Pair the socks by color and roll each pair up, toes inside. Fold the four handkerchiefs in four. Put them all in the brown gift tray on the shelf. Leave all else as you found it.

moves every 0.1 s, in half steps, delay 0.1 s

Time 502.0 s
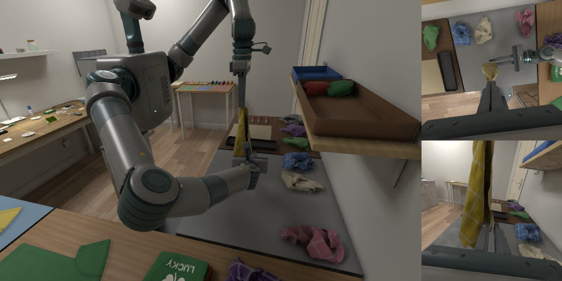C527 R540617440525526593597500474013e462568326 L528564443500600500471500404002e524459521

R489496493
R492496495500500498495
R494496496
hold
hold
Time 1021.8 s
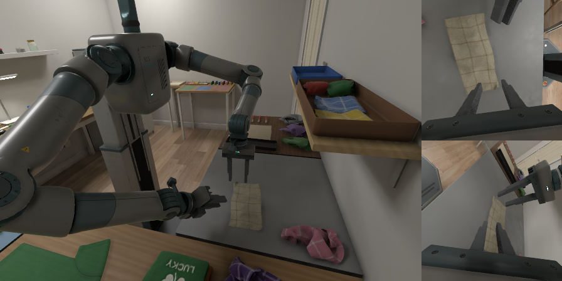C527 R501639393562554556569428494025e402555314 L523643426500600501403499526056e547546502

R470500522497502484500e442538524 L500496498
R470502524497502484505e442538526 L500496496500498500504
R468502522497502482500e434542533 L501496492
R466504523497504482500e428544537 L499498490
R465504521497504482500e427544543 L499498488
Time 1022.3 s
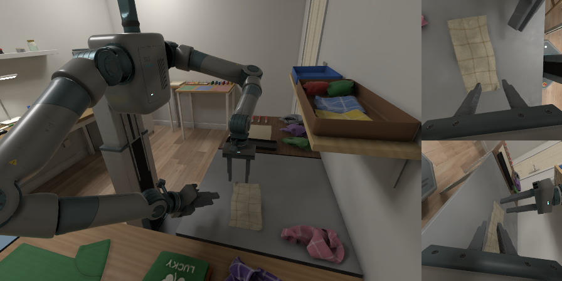C527 R495640397569548554559420495030e387564321 L523642424499600501403499524060e546546501

R465504521497504484504 L499498486
R464508525495508482500 L501498482
R458510527495510480500 L502500476498498500503
R452514530493514480504 L500500470498498500504
R446516532490520479500e386554612 L499502462
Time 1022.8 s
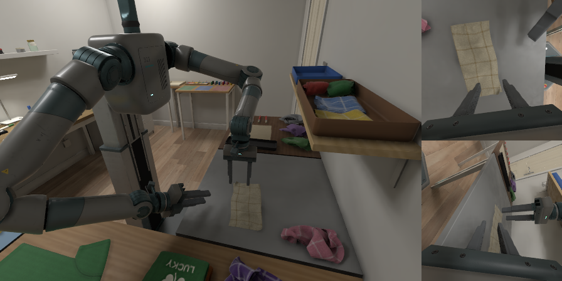C527 R487641402577540550549413494038e373572331 L523642420499600500403499524064e545547498

R440522536490526479504e376558643 L501502454500498498500
R435528539486532477500e368556672 L502504448500496498500
R429534539484538479503e369548692 L500504446500496498503
R436530537483538485500e395532684 L500502446
R439536538483536491504 L502502446498498500500
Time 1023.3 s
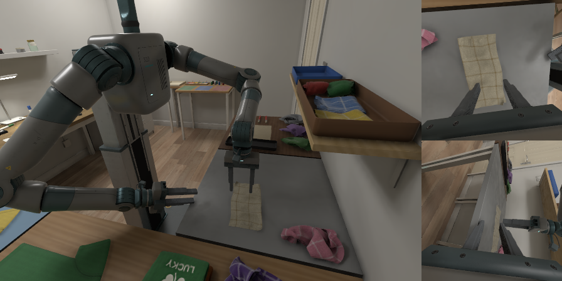C527 R474645409593527525529405495042e342585369 L524643408500600501402500522067e540548486

R437546541484534499500 L504504444498498500500
R429558545486532505500 L502502444
R427562547493524513500e459494627 L500504446500498498500
R452528530494518506500e476492582 L498508448500498498503
R481512515498510504500e491496543 L501518452
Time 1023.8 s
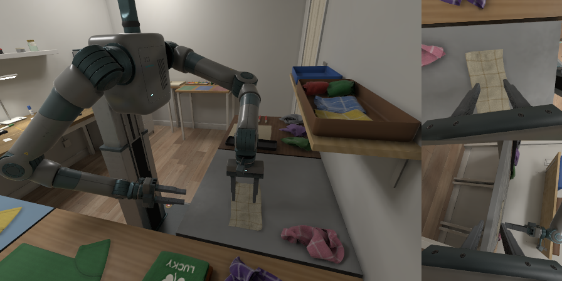C527 R462653416597525499525403500048e331586400 L524645395500600501402500520070e534550475

Re498500522 L503528456
R500502502500502502500 L504530466
L502528476
R498498504 L499524488
L498520496
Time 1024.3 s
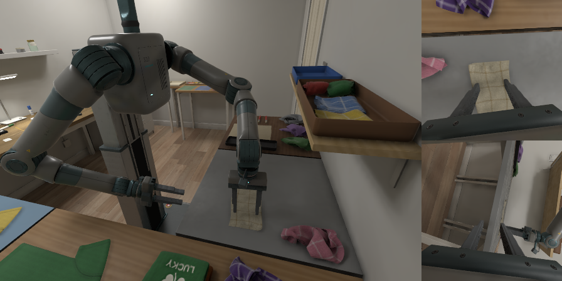C527 R462654416596526496526404499048e330586404 L525651387500600501402499520070e527555467

L500516502
R500498502 L500512502
L500506502
hold
hold
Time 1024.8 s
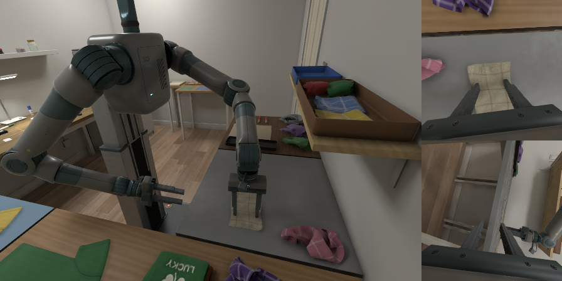C527 R462654417596526496526404499048e330586404 L525653387500600500402500520070e526556467

hold
hold
R500500500
hold
R500500500
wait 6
L500502502
hold
hold
L498502502
L496502504500502500500
L492502505500506500500
L486502507500514500500
L481502509500520500500
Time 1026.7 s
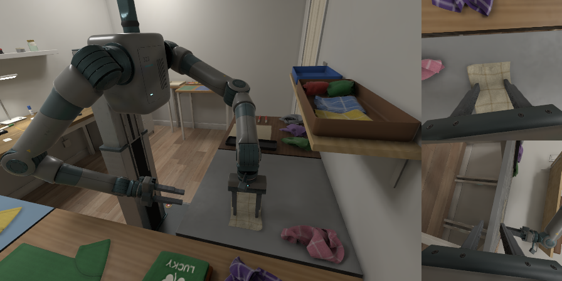C527 R462654416596527496526404499048e330586404 L525653387500600501402500522070e526556467

L475502514500528500500
L471502514498532500500
L469502514498534500500
L469502514500534500500
L467504516500534500500
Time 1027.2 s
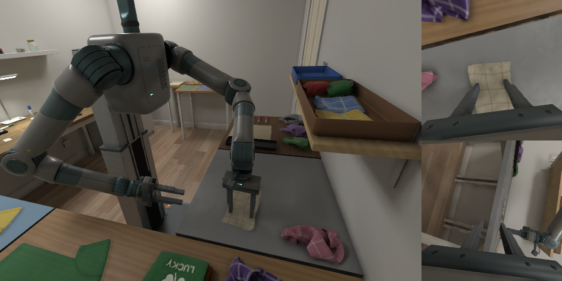C527 R462654416596526496526404499048e330586404 L519653389500600500409500542070e528555469

L467504516500534498500
L469502516500534498500
L469502516500534500500
L469504518500534500500
L469504518500534500500
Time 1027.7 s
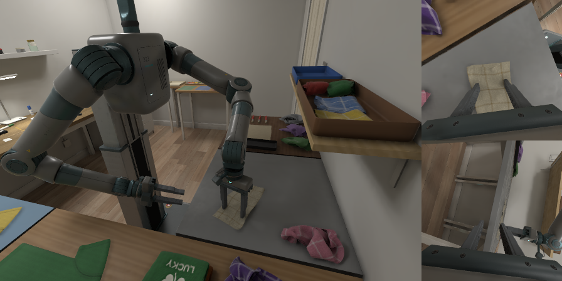C527 R462654416596526496526404499048e330586404 L513653392500600500423500564070e529554470

L469502520500536500500
L469502520500536500500
L469502520500534498500
L469504520500534498500
L467504520500534500500
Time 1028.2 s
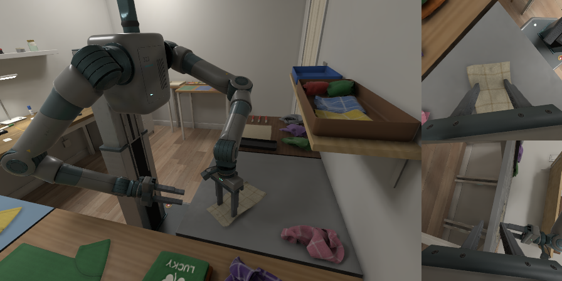C527 R462654416596526496526404499048e330586404 L507653395500600500440500580070e530553470

L467504520500534500500
L468502522500534500500
L470502522500534500500
L470504522498534500500
L468504522498534500500
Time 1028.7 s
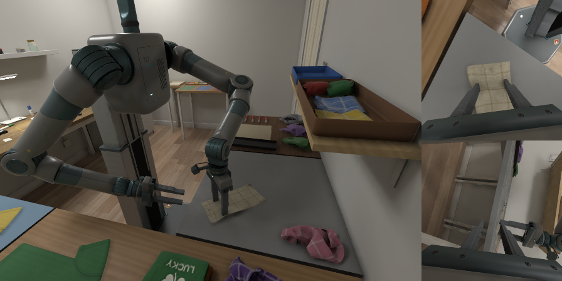C527 R462654416596526496526404499048e330586404 L500653399500600500465500594070e531552471

L464504525500534500500
L464504527500532500500
L462502527500530500500
L460502529498530500500
L460502529500530500500
